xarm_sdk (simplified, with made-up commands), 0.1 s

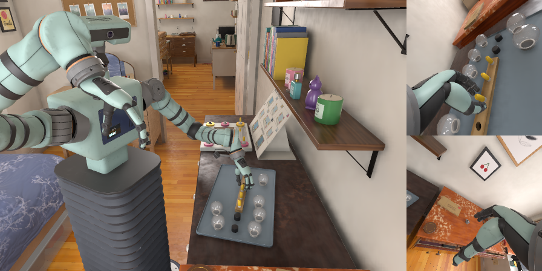R 453 -331 493, 0 0 -100, 100 0 0, 81, tips 13 -10 103, 18 89 104, 3 90 105. L 499 211 42, 0 0 -100, -90 43 0, 26, tips 13 -19 105, 18 -57 106, 4 -59 105. Base. Camera 810 -661 713, -44 79 -43, 88 48 -2
right.set_servo_cartesian([452.5, -330.8, 493.4, -179.8, -0.1, 90.1])
right.set_gripper_position(850)
right.move_thumb(12.6, -10.3, 103.3)
right.move_index(17.8, 89.0, 104.3)
right.move_middle(3.4, 89.6, 105.3)
left.set_servo_cartesian([499.4, 211.0, 42.3, 179.9, 0.0, -115.4])
left.set_gripper_position(273)
left.move_thumb(13.0, -19.3, 104.6)
left.move_index(17.7, -57.0, 105.6)
left.move_middle(3.5, -58.6, 105.0)
base.move(0.0, 0.0, 0.0)

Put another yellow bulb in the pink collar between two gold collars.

left.set_servo_cartesian([499.4, 210.9, 38.8, 180.0, 0.0, -115.3])
left.set_gripper_position(184)
left.move_thumb(13.0, -23.8, 104.6)
left.move_index(17.8, -51.0, 105.6)
left.move_middle(3.5, -53.6, 105.0)
